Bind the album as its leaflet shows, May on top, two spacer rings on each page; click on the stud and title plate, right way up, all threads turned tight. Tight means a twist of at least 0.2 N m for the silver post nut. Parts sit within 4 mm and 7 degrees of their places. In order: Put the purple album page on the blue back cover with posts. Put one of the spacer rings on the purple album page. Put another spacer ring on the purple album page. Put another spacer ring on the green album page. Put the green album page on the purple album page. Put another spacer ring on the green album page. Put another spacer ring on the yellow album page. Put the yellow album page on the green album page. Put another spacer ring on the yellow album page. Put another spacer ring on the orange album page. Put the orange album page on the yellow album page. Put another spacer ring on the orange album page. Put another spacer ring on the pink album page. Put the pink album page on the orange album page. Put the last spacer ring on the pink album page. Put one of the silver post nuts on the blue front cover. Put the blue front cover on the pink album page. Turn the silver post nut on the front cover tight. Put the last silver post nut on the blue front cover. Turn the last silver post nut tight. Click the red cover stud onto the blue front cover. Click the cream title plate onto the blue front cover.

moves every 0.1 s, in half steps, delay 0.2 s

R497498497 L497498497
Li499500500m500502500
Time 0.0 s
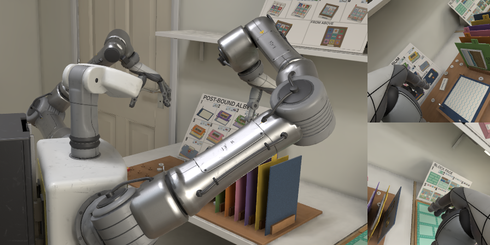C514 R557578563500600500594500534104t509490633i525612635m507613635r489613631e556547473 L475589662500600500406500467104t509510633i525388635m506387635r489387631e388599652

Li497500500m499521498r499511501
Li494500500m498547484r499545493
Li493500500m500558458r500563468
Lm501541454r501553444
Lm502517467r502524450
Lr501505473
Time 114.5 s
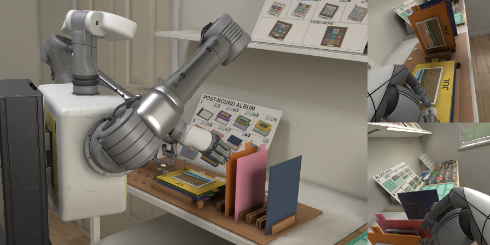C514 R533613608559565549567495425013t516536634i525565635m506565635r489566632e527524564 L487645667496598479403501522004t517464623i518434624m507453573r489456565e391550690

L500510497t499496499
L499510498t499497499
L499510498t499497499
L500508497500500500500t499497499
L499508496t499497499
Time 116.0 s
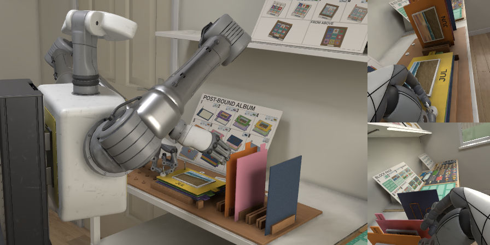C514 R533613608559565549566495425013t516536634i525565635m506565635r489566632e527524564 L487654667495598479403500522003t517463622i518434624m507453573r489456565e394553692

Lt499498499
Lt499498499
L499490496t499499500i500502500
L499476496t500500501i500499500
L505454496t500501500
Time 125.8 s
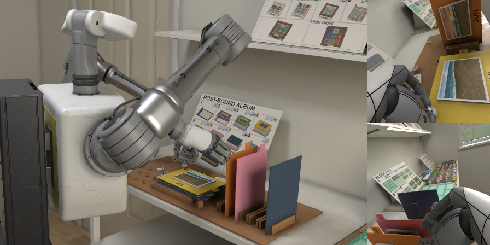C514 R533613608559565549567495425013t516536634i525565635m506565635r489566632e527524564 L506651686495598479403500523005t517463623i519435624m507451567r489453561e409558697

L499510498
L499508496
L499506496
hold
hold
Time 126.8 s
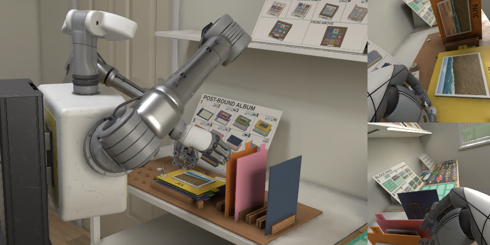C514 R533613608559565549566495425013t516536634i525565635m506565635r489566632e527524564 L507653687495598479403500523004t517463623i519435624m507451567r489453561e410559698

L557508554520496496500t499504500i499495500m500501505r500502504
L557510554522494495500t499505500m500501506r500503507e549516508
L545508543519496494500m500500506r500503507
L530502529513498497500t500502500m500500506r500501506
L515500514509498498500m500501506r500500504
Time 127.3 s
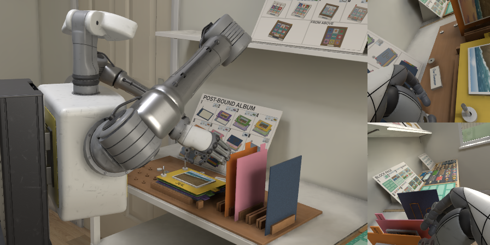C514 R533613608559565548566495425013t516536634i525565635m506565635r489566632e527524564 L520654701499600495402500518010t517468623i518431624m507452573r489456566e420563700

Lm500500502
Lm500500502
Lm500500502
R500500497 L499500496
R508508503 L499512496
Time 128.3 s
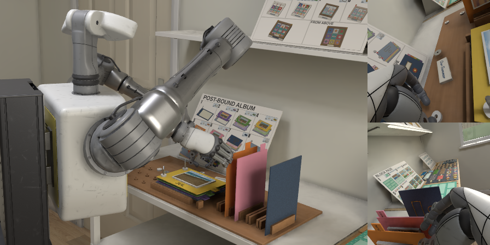C514 R537617610559565548566495425013t516536634i525565635m506565635r489566632e528528565 L524661704500600500402500518011t516469623i518430624m507453580r489456571e424567700

R507506502 L499510496
hold
hold
hold
Rt500502500i500499500m501499500r500498500 Lt500498500i500503500
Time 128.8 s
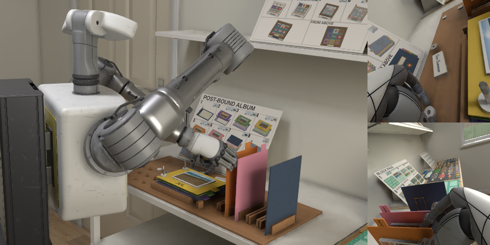C514 R539620612559564549566495425012t516536634i525565635m506565635r489566632e529530566 L524666704500600500402500517011t516469623i518430624m507453580r489456571e424569700

Rt501505500i500495500m501496500r500495500 Lt501494500i501506500
Rr500495500
Rt501504500i500495500m500496500r500494500 Lt501494500i501506500
Rt501504500i500495500m500496500r500494500 Lt500497499i500503498
Rt501504500i500495500m500496500 L497500497t501495498i501506497m500500497r500500498
Rt500501500i499495500m500495500 Lr500500497
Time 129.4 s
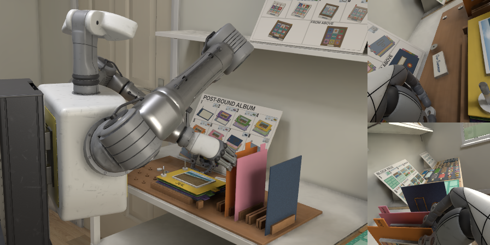C514 R539620612559564549566495425002t517541634i525560636m507560635r489559632e529530566 L524666704500600500402500517005t517465623i519434625m507453580r489456571e424569700

Rt501508497i499496498m499499499r500498499 Lt501493498i501507498m500500496r500500497
Rt503524490i497488494m499495497r500496498 Lt501493498i501506498m500500497r500500497
Rt505537480i496481489m499492494r500494497 Lt501493498m500500497r500500497
Rt505539478i495479489m499490495 Lt501493498m500500497r500500497
R499494498499502498500t505538479i496478489m499489495 L499498496
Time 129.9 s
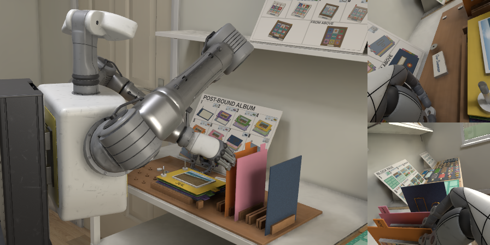C514 R539620612559564549566495425000t517544634i525557635m506558635r489556631e529530566 L524666704500600500402500517005t517465623i519435624m507453575r489456567e424569700

R499476498499504498500t505537479 L499492496m500500497r500499498
R496454501499506498500t504537479m500489494 L497482497
R488442505503508503500t504537479 L490464495
R479442513509508508500t504537479 L479448491m500499499r500499499
R474462519519506513500t504537479i496477488r500496498 L454442486502496499500t500495498i500504498
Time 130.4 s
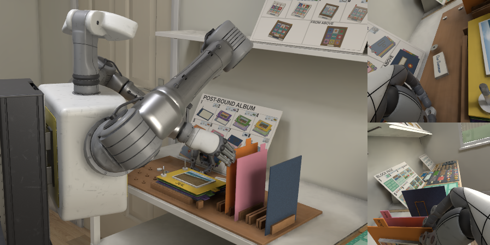C514 R539613613561564546564494423000t518544634i524557635m506557635r489556631e528525564 L523663704500600500402500517004t517464623i519435624m507453571r489455564e422567700

R471486522525500520500t504537479m500490495r500497499 L429444482501494502500m500500501r500500501
R471496522529496525500t504537479 L415450478498494501500m500501502
R471498522529496525500t504537479r500498499 L411452476500496500500
R471498522528496523500t504537479r500497499 L411450476500496500500i501505498
R471498522528496523500t503537479 L412452477498494501500t501494498i501506498m500499499r500500499
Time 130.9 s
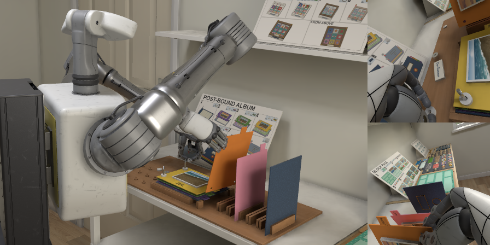C514 R531607620551564558561520424000t518545633i524557635m506557634r489554631e532523559 L507649700501600501401500513004t517464623i518435624m507453572r489455564e402555695

R471498522529496525500t503537479 L417454479498494501500i501507497r500499498
R470500523529494525500t503537479 L425458480498496501500t501493498m500499498
R473498523529494525500t503537479 L443468483498496501500t501493498m500500497r500499498
R473500523529496525500t503537479 L461480488t501493498r500499498e466490476
R474510519528496523500t503537480e525524486 L481490493m500500498
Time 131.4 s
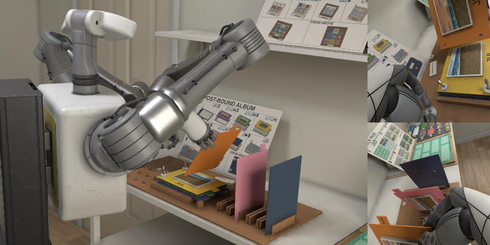C514 R523607628535556575555553436000t518545633i524557635m506557634r489554631e540527554 L485637695501600501400501509005t517464623i518435624m507452570r489454562e382544684

R479520515528496523500t503537480e528528487 Lt500494498
R487534509529496525500t503537479 Li501506498
R491548502529494525500t503537479 Lt501496498i501504498m500500502r500501502
R496558498528494523500t502537479 Lm500501504r500502503
R499564496528496523500t502537479
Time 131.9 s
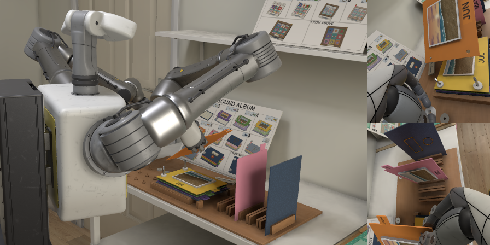C514 R517612634521539589541579455000t518545634i524557635m506557635r489554631e548537549 L481635695500600500400500508005t517464623i518435624m507452568r489453561e380544682

R498568494529496525500t502537479 Lt500496499m500500503r500501502
R498568494528496523500t502537480
R499564496527496522500t502537480e540596463
R499558496524496522500t502537479e531592463
R499546496520496517500t502537479e522578468
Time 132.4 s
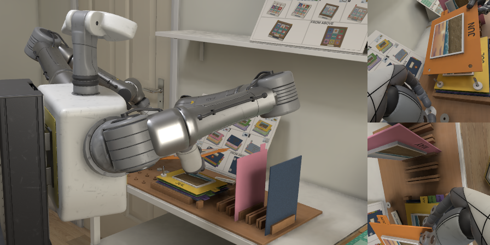C514 R516629634511518598523595480000t518545634i524557635m506557635r489554631e560562542 L481635694500600500400500508005t517464622i519435624m507452573r489455564e379544682

R498532494515496511500t502537479
R498516494507498505500t501537480
R499506496t501537480
Rt501537479r500498499
Rt501537479
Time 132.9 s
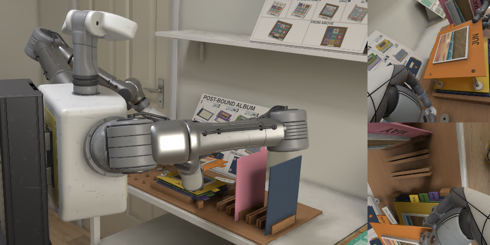C514 R516638634508506600512599493000t518545634i524557635m506557635r489554631e564574536 L481635694500600500400500508005t517464623i519435624m507452573r489455564e379544682

R499500498t501537480
R499508498500502500500t501537480
R497514500497504500500t501537480
R499510498t501537480
Rt500537480m499490494
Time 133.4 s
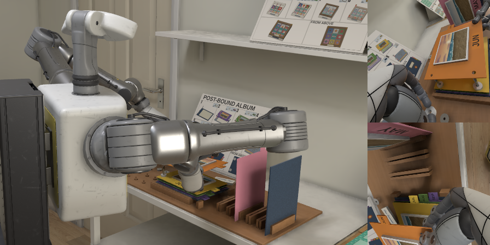C514 R516639634509507599512599492000t518545634i524557635m506557635r489554631e563576537 L481635694500600500400500508005t517464623i519435624m507452573r489455564e380544682

Rt500537480
Rt500536480
R499498498t500537480
R499504498t500537480
R499508498502502499500t500537480
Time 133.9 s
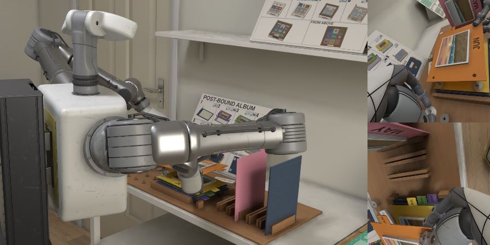C514 R516640634509508599512599491000t518545634i524557635m505557634r489554631e563576538 L481635694500600500400500508005t517464623i519435624m507452573r489455564e380544682

R502508499t500537480
R502506499t500537480
R500504497t499537480
R496502495t499537480r500499500
R495502494t499536480
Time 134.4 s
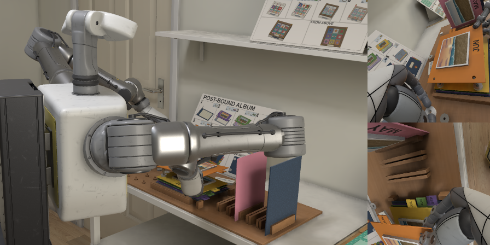C514 R517643635510507599512599491000t518545634i524557635m505557634r489554631e563579538 L481635694500600500400500508005t517464623i519435624m507452573r489455564e380544682

R495502494t499536480
R497502497t499536480r500498499e498498504
R500504500t499536480
R500506500497500497500t498536480
R499508498495500494500t498536480
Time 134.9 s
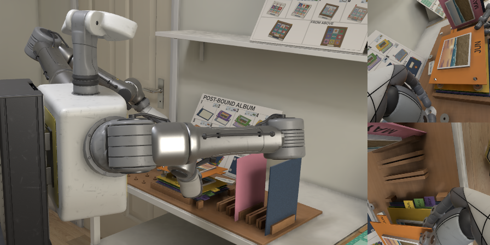C514 R516644634510507599512599492000t518545634i524557635m505557634r488554631e563579538 L481635694500600500400500508005t517464623i519435624m507452573r489455564e380543682

R499508498495500494500t498536480
R497508500493500495500t498536480
R499504498t498536480
Rt498536480r500499500
Rt497536480
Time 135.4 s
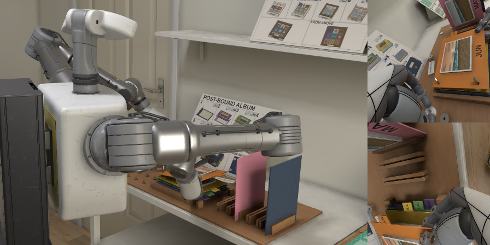C514 R516647635510512599517598486000t518545634i524557635m505557634r488554631e561578542 L481635694500600500400500508005t517464623i519435624m507452573r489455564e380543682

Rt497536480
R497498497t498528486i497482491m501492496 L500498494
R494500490t498510497i499494498m500497499r500499500 L504502480496502501500
R490500482t500499500i501500500m499500500r500501500 L510510462491506502500
R487500472i501500500m499501500 L517516443486510502500
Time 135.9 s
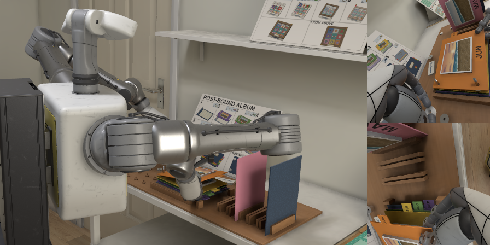C514 R515647634511512599517598486000t518544634i523558635m506557635r488554631e561579541 L481636693500600499400500508005t517464623i519435624m507452573r489455564e380543683

R479500463t500500499i500500499r500502500e502506496 L521520429481512503500
R478496456497500497500t500500499i500500499m500501499r500502500e498498501 L521520427481512503500
R481490456495500494500t500498500i500502500m500503500r500504500e498488504 L520520431481512503500
R493476464488500486500t499494500i500506500m500506500r500508500 L516516445484510503500
R508466472480502480500m501505501r500508500 L512510461490506501500
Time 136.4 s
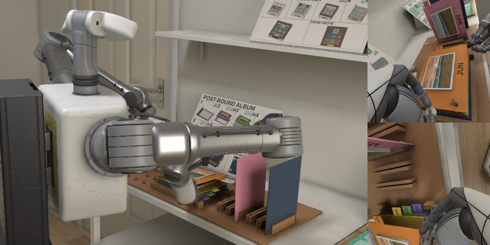C514 R511646625511514598519597484001t517542633i524559635m505559634r488557631e562578540 L487641675496599483402499519005t517464623i519435624m507452573r489455564e388548688

R516458476475502477500t499496501m501504501 L506504479r500500501
R517454477474502475500
R517452477474502475500m501501500e475418524 L499498496500500500500
R517454477475502477500e473420521
R517454477475504477500r500501500
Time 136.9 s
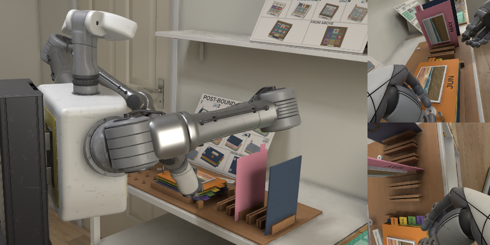C514 R515636618517533593538585464012t516536635i524565635m506565635r488565631e558559546 L488643670495598479402500522005t517464623i519435624m507452573r489455565e391549690

R519454476474504475500
R517454477474502475500i501500500
R517456477474502475500
R516456476474502475500
R516456476474502475500
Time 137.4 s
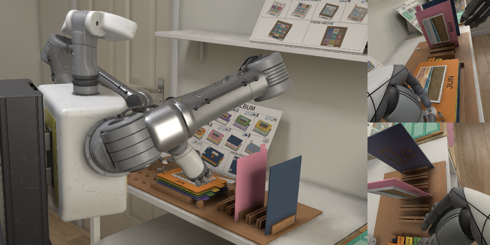C514 R520625611527550582554563444012t516536635i525565635m507565635r488566631e550541549 L488643670495598479402500522005t517464623i519435624m507452573r489455565e391549690

R517456477475502474500
R517456477475504474500
R520460477474504475500
R523466481474502475500
R528478484475502477500
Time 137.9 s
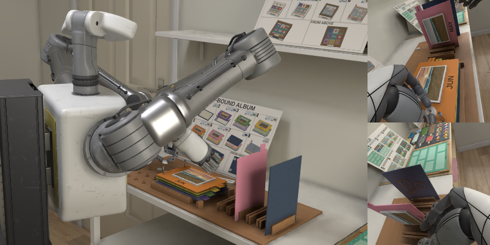C514 R526614604542561568564533431012t516536635i525565635m507565635r488566631e542528552 L488643670495598479402500522005t517464623i519435624m507452573r489455565e391549690

R536488487475502477500e472482519
R542498491476502475500e463478524
R539504493479502478500e458482528 L499498498
R529504494484502485500e470492523
R522502495488502489500
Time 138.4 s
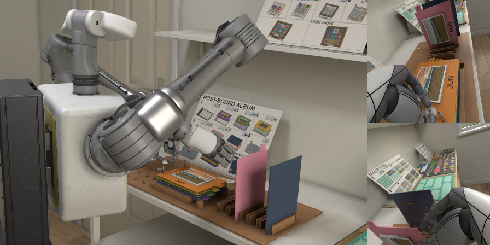C514 R537613601556564553567503426012t516536635i525565635m507565635r488566631e533522556 L488643670495598479402500522005t517464623i519435624m507452573r489455565e391549690

hold
hold
hold
hold
hold
R500498497 L499498496
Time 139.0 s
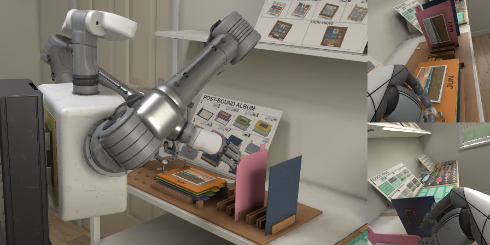C514 R540613600559564549566495425012t516536635i525565635m507565635r488566631e532522558 L488643670495598479402500522005t517464623i519435624m507452573r489455565e391549690

L498498491
L495500488500502500500
L495500485
L495500485
L495500485
L497502490
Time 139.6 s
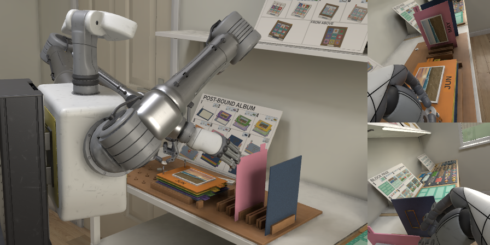C514 R540613600559564549566495425012t516536635i525565635m507565635r488566631e532522558 L488643668495598479403500523005t517464623i519435624m507452573r489455565e391549690

L499504496
L499506498
L499506498
L499504496
L499504496
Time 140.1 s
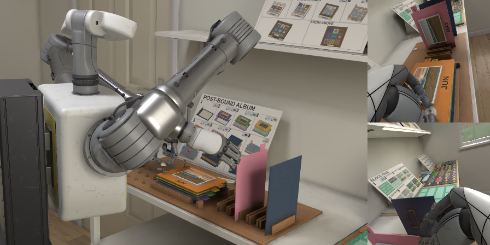C514 R540613600559564549566495425012t516536635i525565635m507565635r488566631e532522558 L487644667495598479403500523005t517464623i519435624m507452573r489455565e391549690

L500506497
L500508497
L499510498
L497510497
L499508496
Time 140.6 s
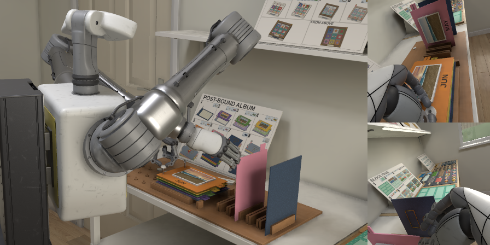C514 R540613600559564549566495425012t516536635i525565635m507565635r488566631e532522558 L487647667495598479403500523005t517464623i519435624m507452573r489455565e392550691

L499508496
L500510497
L500510497
L499510496
L497510497
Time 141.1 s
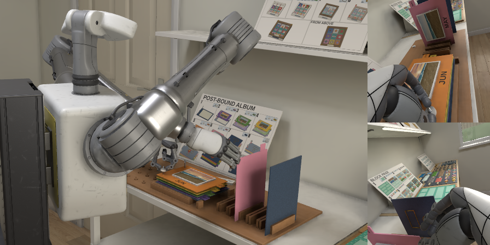C514 R540613600559564549566495425012t516536635i525565635m507565635r488566631e532522558 L487650667495598479403500523004t517464623i519435624m507452573r489455565e393552692

L497506497
L500502497
hold
hold
L499482496t501497499i500503499
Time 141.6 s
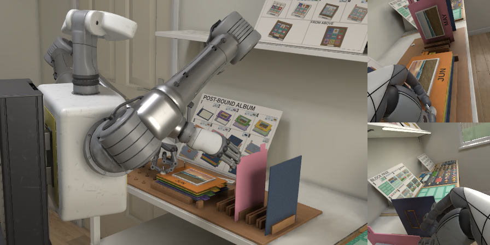C514 R540613600559564549566495425012t516536635i525565635m507565635r488566631e532522558 L487652667495598479403500523004t517464623i519435624m507452573r489455565e394552692

L502464496t500499500i500501500
L516448491502502499500t500501500i500499500
L538446486502506499500
L568468478503510500500t500502500i500497500m500500502r500500501
L594496472504514499500t499504500i499496500m500501504r500501504
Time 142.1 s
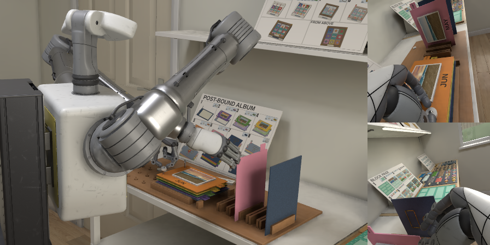C514 R540613600559564549566495425012t516536635i525565635m507565635r488566631e532522558 L490644666495598480403500524005t517464623i519434624m507452573r489455565e393550691

L605510469505514496500m500501505r500501505e606536535
L605510469506514495500m499500505
L602508468506514495500r500500502
L601510467506514495500r500500501
L602512468506514495500m500500501r500500501
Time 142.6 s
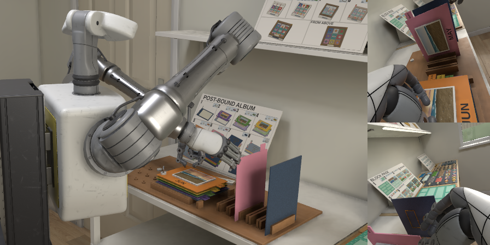C514 R540613600559564549566495425012t516536635i525565635m507565635r488566631e532522558 L516644659494599484407501536011t517468623i518430624m507453579r489456570e421560699

L603512470506514495500
L603512470506514495500
L603512470506514495500
L603512470507514496500e607526474
L603512470507514496500e608522466
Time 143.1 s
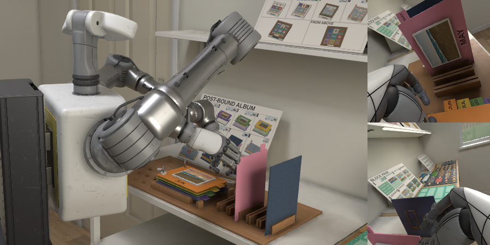C514 R540613600559564549566495425012t516536635i525565635m507565635r488566631e532522558 L544647651495599489413501549011t517468623i518430624m507453580r489456571e450569697

L603512470506514495500e607526459
L603512470508514494500
L603512473508514494500
L602512471506514495500
L597512472506514495500
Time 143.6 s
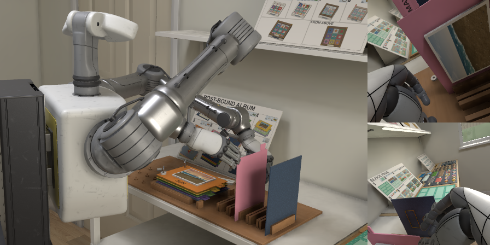C514 R540613600559564549566495425012t516536635i525565635m507565635r488566631e531522558 L573651644497600495421501561011t517468623i518430624m507453580r489456571e478576686

L589510474506512495500
L568508481506510495500
L546504487505506496500e545512451
L523502493
hold
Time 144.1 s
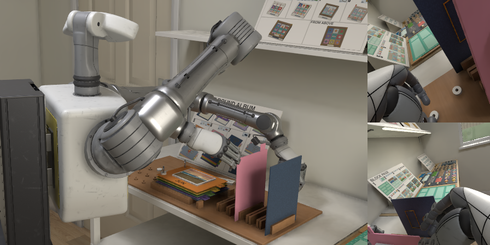C514 R540613600559564549566495425012t516536635i525565635m507565635r488566631e531522558 L596654637499600499428500570011t517468623i518430624m507453580r489456571e497583669

hold
hold
hold
hold
L499512498
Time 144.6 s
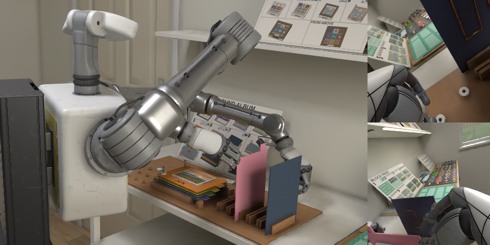C514 R540613600559564549566495425012t516536635i525565635m507565635r488566631e531522558 L598655637500600499429500570011t517468623i518430624m507453580r489456571e498583669

L499526498
L497536497
L497538497
L499532498503500500500
L499522498
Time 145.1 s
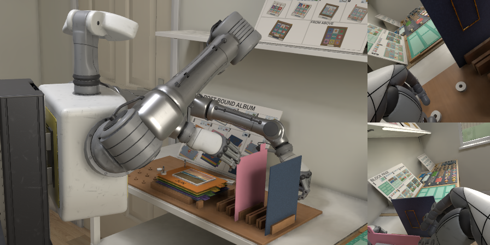C514 R540613600559564549566495425012t516536635i525565635m507565635r488566631e531522558 L598662637500600499429500570011t517468623i518430624m507453580r489456571e498588667

L497512497
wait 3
Li500501499
Lt501496500i501504500
Lt501494500i501505500
Li500505500
